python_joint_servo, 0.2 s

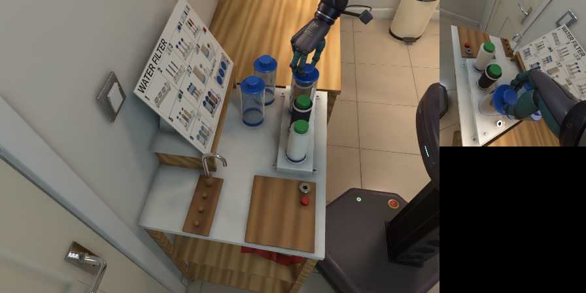R joints 79 41 47 106 12 42 -97, 432 -193 224, 0 0 -100, 68 73 0, 35, tips 15 20 124, 24 70 125, 6 70 125, -10 41 57, -22 41 51. Torso joints 799. Base. Camera 484 546 868, 19 -54 -82, -98 -20 -9
arm.servo_j([1.375, 0.714, 0.814, 1.858, 0.217, 0.727, -1.688])
arm.gripper.move(0.035)
arm.move_thumb(0.015, 0.020, 0.124)
arm.move_index(0.024, 0.070, 0.125)
arm.move_middle(0.006, 0.070, 0.125)
arm.move_ring(-0.010, 0.041, 0.057)
arm.move_little(-0.022, 0.041, 0.051)
torso.move(0.799)
base.move(0.000, 0.000, 0.000)

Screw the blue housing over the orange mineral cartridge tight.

arm.servo_j([1.404, 0.561, 0.811, 2.095, 0.474, 0.269, -1.402])
arm.gripper.move(0.020)
arm.move_thumb(0.018, 0.045, 0.117)
arm.move_index(0.022, 0.058, 0.122)
arm.move_middle(0.006, 0.059, 0.122)
arm.move_little(-0.021, 0.042, 0.051)
